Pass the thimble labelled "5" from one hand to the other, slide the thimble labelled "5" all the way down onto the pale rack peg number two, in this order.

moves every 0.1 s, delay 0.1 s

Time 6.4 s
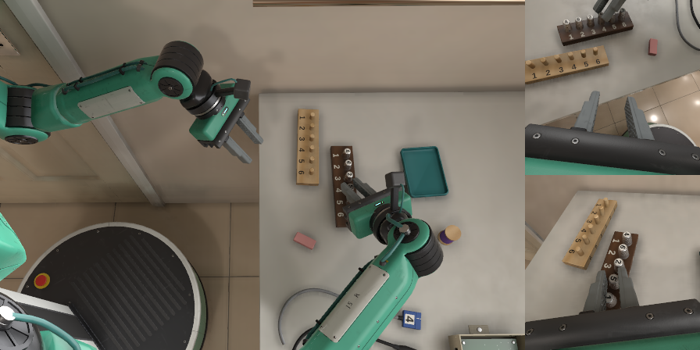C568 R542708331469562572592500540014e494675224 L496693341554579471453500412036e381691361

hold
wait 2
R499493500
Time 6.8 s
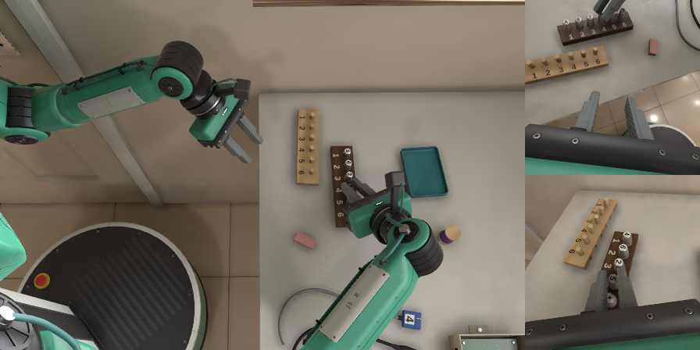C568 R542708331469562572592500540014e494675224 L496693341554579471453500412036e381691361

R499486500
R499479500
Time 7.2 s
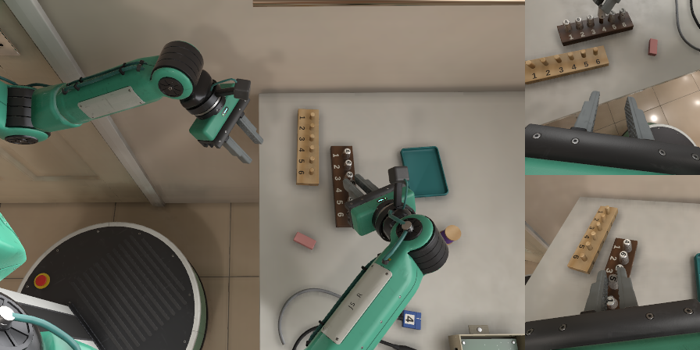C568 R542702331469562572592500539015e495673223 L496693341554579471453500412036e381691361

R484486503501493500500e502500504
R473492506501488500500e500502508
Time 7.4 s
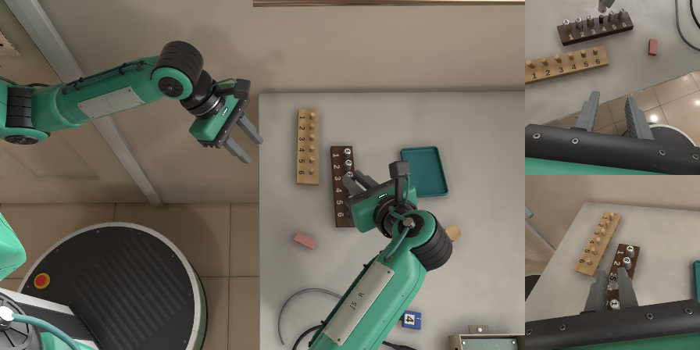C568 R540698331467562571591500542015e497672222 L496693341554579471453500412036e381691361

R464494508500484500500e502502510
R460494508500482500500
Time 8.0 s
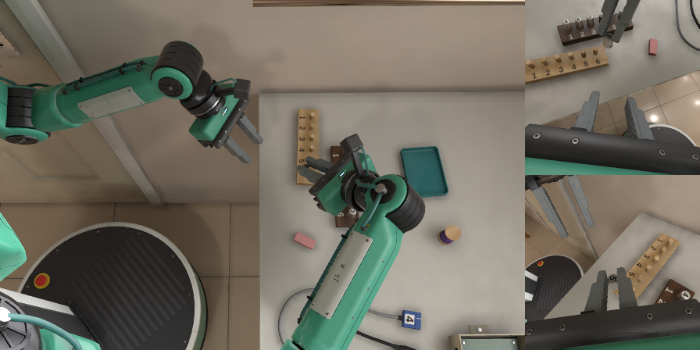C568 R516695335442562553567500574014e498673228 L496693341554579471453500412036e382691361

R463495506500483500500
R473495504500487500500
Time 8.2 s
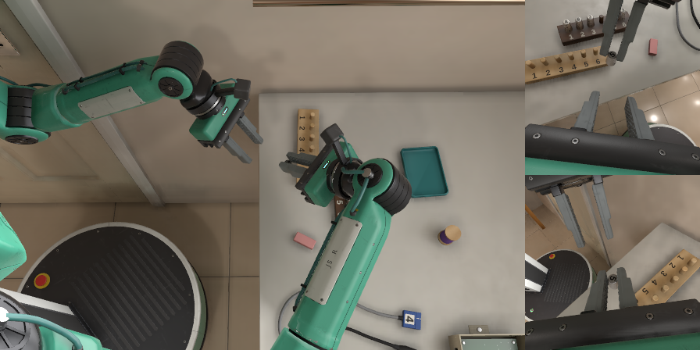C568 R508694337435562545556500583014e499673231 L496694341554579471453500412036e382691361

R483497503500492500500
R492498501
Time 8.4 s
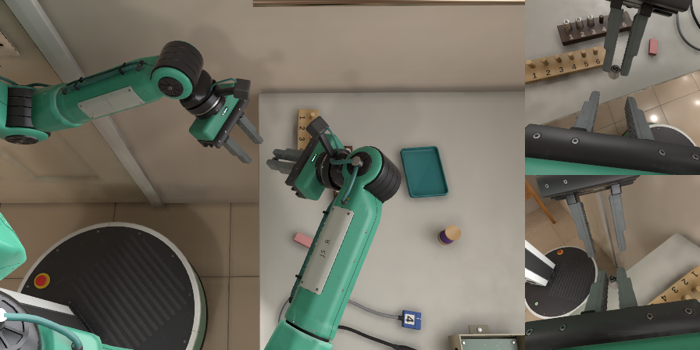C568 R503693338432562539549500587014e499673234 L495693341554579471453500412036e382691361

hold
R499499500
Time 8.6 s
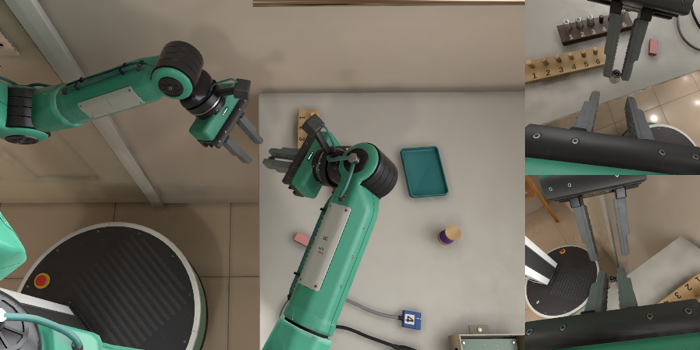C568 R502693338431562538548500588014e499673235 L496694341554579471453500412036e382691361

hold
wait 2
L504500497500500500492
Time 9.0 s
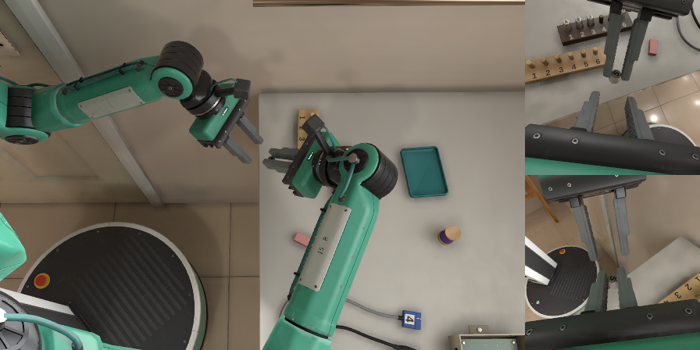C568 R502693338431562538548500588014e499673235 L496693341554579471453500412036e382691361

L509502495e510499487
L512504493501500500500e512499479
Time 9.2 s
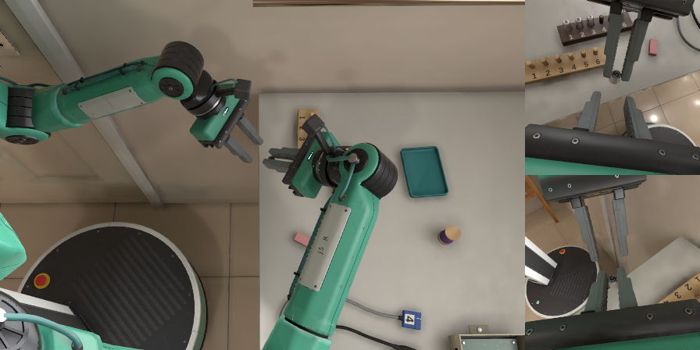C568 R502693338431562538548500588014e499673235 L496694341554579471453500412028e382691361

L512506492e511498484
L509505494
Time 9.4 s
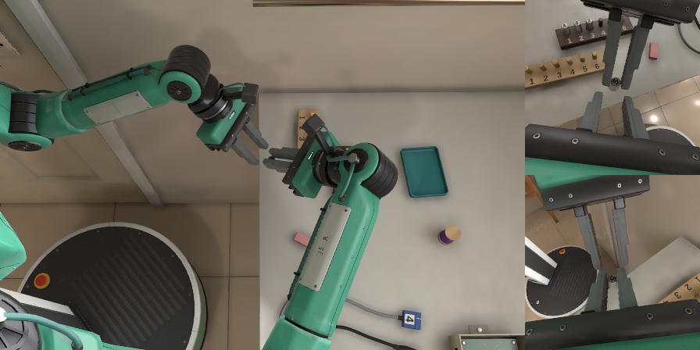C568 R502693338431562538548500588014e499673235 L499695339554579471453500412028e385691356

L505504497
hold
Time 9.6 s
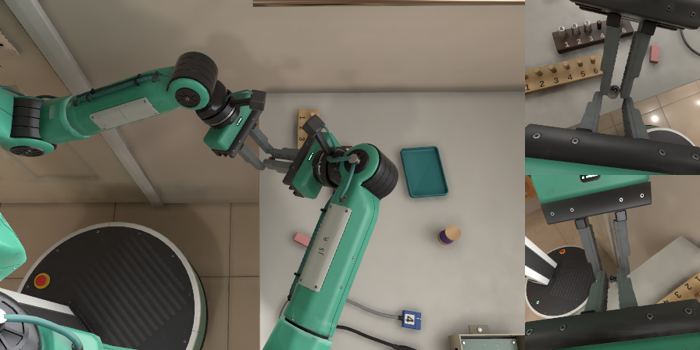C568 R502693338431562538548499588014e499673235 L502696338554579471453500412028e386690354

hold
L498499500500500500482
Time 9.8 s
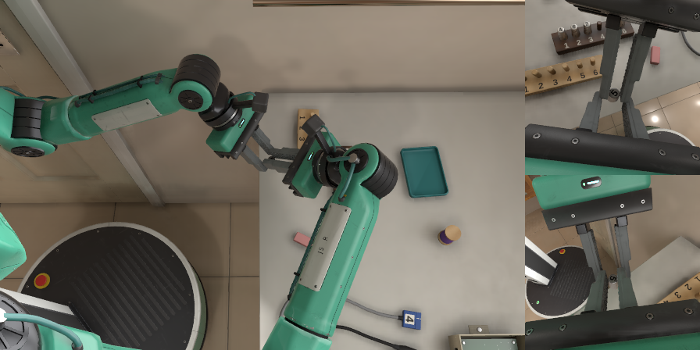C568 R502693338431562538548500588014e499673235 L503697338554579471453500412028e387690354

hold
hold
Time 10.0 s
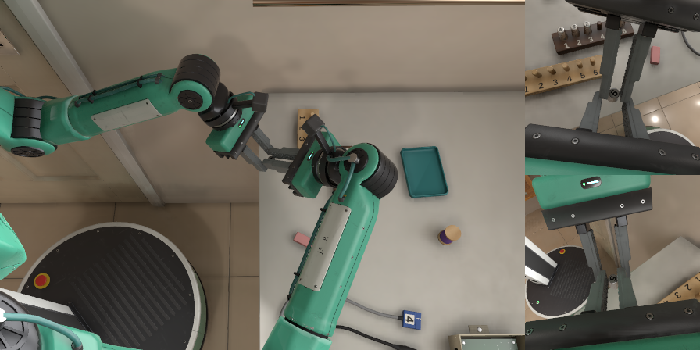C568 R502693338431562538548500588014e499673235 L502697337554579471453500412027e387690354

hold
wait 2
R499499500500500500516
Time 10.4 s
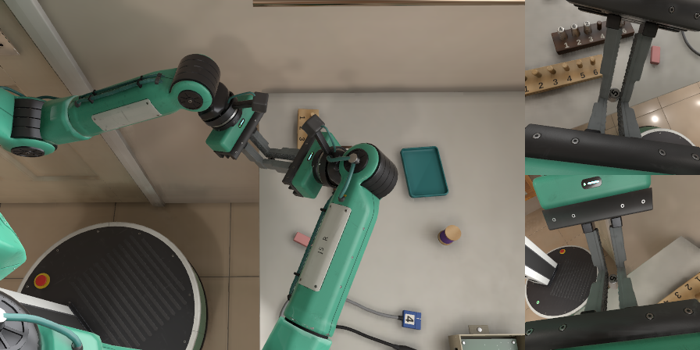C568 R502693338431562538548500588014e499673235 L502697338554579471453500412015e387690354

hold
hold
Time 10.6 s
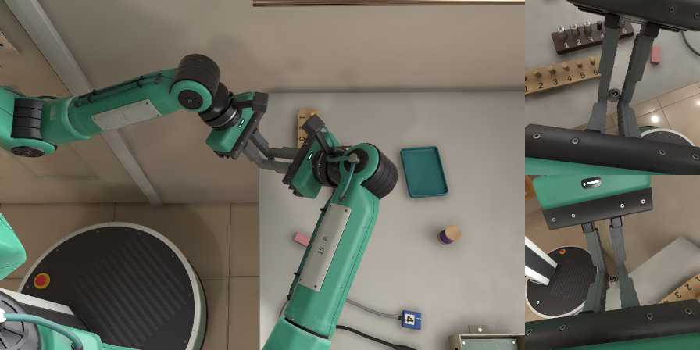C568 R502693338431562538548500588028e499673235 L502697337554579471453500412015e387690354

hold
R502495498e500501502
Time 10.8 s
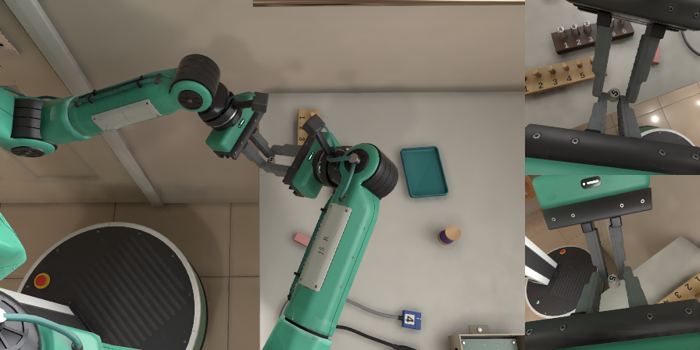C568 R502693338431562538548500588030e499673235 L502697337554579471453500412015e387690354

R508489494
R515484485500501500500 L502499504
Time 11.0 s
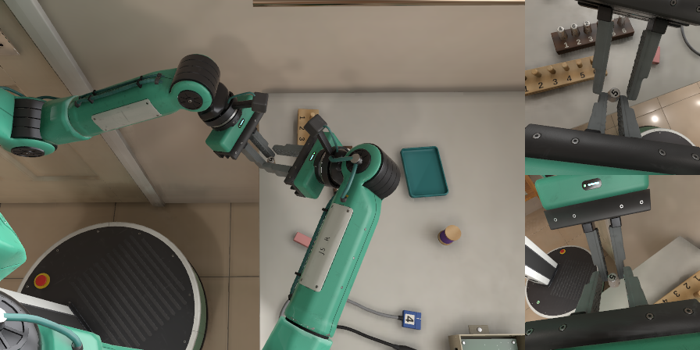C568 R503692337431561538548500588030e499673235 L502697337554579471453500412015e387690354

R520479474500503500500 L508501510500499500500
R519479463500505500500 L516503519500498500500
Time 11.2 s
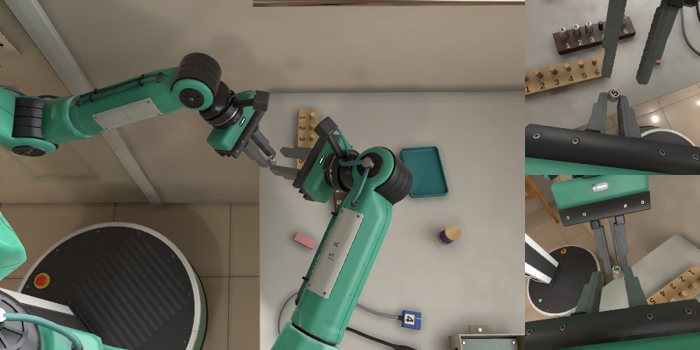C568 R507688333431562539549500587030e501672233 L503697339554579471453500412015e387690354

R515481456500507500500 L524505529500496499500
R511484458500507500500e494490460 L527506535500494499500e519489513
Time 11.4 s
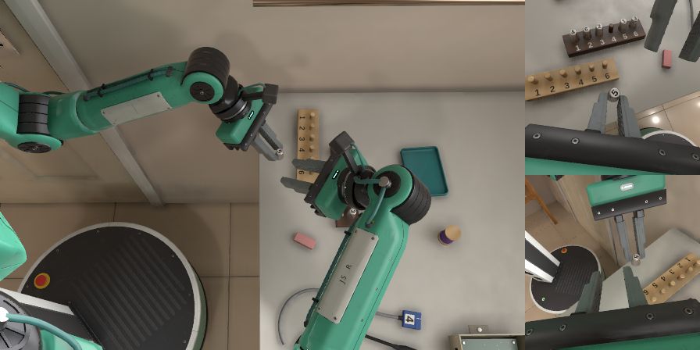C568 R511684324433562542553500585030e502669225 L508698344554579472454500411015e390689355

R508487467500506500500 L525506537500493499500e518488514
R504492479500504500500 L520506536500491499500e514490510
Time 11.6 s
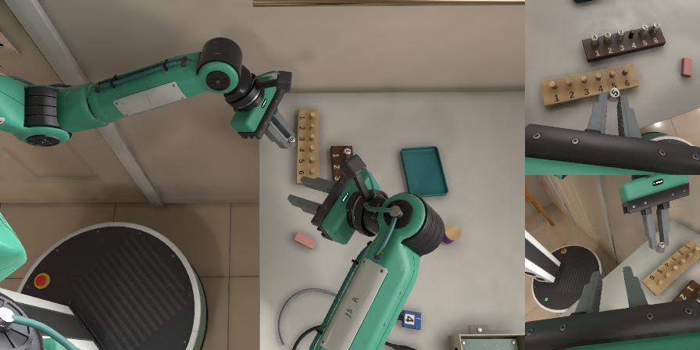C568 R514681315436562546558499582030e500666216 L514700352556579475459500409015e394687358

R501496491 L516506532500490499500
R499498498 L511505525500491500500
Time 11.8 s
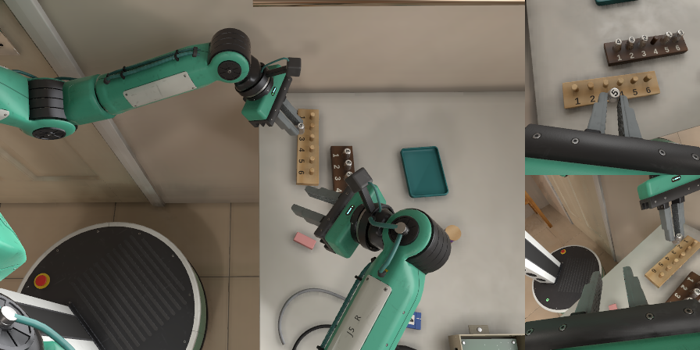C568 R515679312437562547560499580030e499665211 L518702359558579478465500406015e397684360

R499499499 L505503516500493500500
L501501508
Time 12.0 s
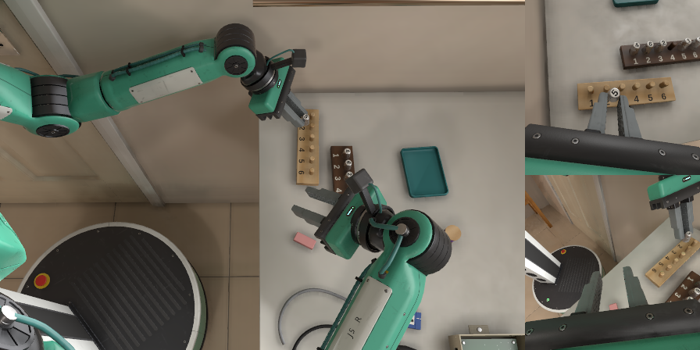C568 R515679312437562547560499580030e499664210 L521703364559579482471499404015e399683361

hold
L499499501
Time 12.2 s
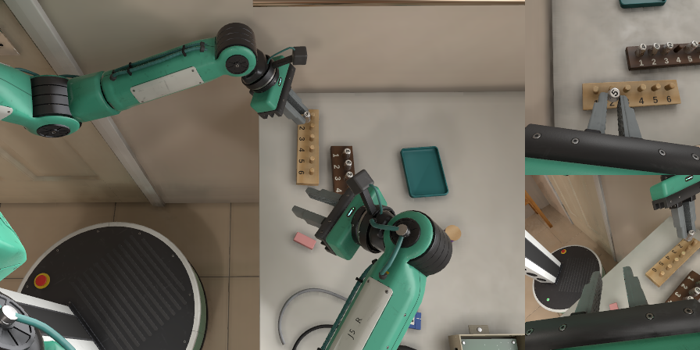C568 R515679311437562547559499580030e499664210 L521703365559579483473500404015e399683361

hold
hold
hold
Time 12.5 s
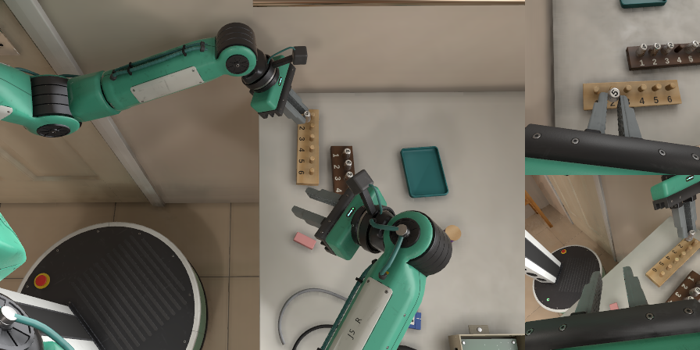C568 R515679311437562547559499580030e499664210 L521703365559579483473500404015e399683361

hold
hold
R498499501
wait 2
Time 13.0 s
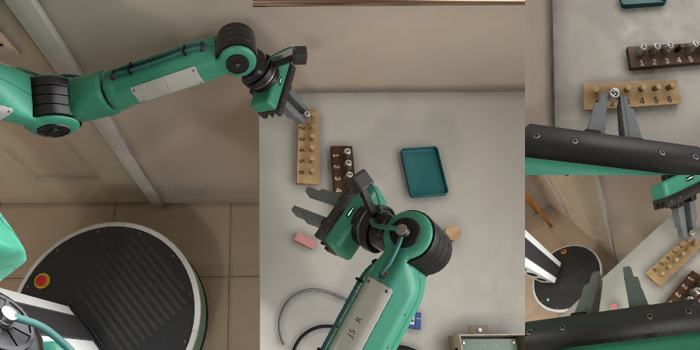C568 R515679312437562547559499580030e499664210 L521703365559579483473500404015e399683361

hold
L502501499
L505504498
